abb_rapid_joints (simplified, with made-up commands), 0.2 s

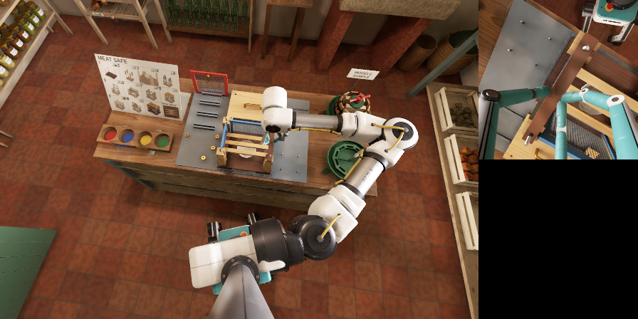R joints 99 61 -95 133 93 -93 2, 444 -242 188, -2 -8 -100, 35 94 -8, 13, tips 0 -19 198, 4 9 195, -4 9 195. Torso joints 371. Base. Camera 54 -20 1070, 35 -7 -93, -21 -98 0
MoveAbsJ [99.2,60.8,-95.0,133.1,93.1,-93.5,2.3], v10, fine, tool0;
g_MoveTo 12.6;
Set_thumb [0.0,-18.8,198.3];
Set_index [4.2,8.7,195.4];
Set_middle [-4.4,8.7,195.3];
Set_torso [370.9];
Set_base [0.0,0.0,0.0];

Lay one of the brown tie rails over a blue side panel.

MoveAbsJ [99.5,60.7,-95.6,133.0,93.1,-93.2,2.3], v20, fine, tool0;
g_MoveTo 0.0;
Set_thumb [0.0,-9.3,195.8];
Set_index [-1.3,2.7,192.9];
Set_middle [1.2,2.6,192.8];
Set_base [-0.1,-0.2,0.0];
